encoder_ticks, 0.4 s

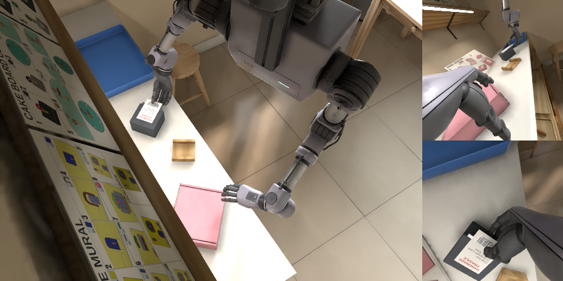R joints -41 39 61 132 -26 69, 67 -523 77, 88 25 -40, -39 -11 -91, 26, tips 15 27 124, 22 68 125, 5 67 125, -13 67 122, -33 68 109. L joints -20 -4 86 59 -70 -104, 212 53 92, 4 -37 -93, -18 91 -37, 96, tips 15 12 123, 26 -104 125, 5 -106 125, -16 -106 122, -40 -102 103. Torso joints 749. Base. Camera 772 299 1566, -41 -29 -87, -61 79 2
1576,2496,2742,3553,1754,2838,26,15,27,124,22,68,125,5,67,125,-13,67,122,-33,68,109,1823,2000,3028,2721,1250,860,96,15,12,123,26,-104,125,5,-106,125,-16,-106,122,-40,-102,103,749,0,0,2048

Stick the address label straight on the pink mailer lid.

1576,2496,2741,3554,1754,2837,14,15,34,125,22,63,125,5,61,125,-12,59,122,-31,61,109,1823,2000,3028,2721,1250,860,96,15,11,123,26,-106,125,5,-106,125,-16,-106,122,-40,-102,104,749,0,0,2048
